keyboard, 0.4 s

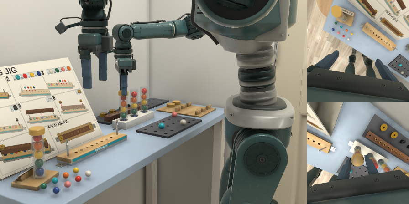R -108 292 1435, 0 100 0, -20 0 98, 40. L -150 181 1029, 0 100 0, 20 0 98, 110. Base. Camera 431, 0 23 97, 100 0 0

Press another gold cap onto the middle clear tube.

R> r8 z12
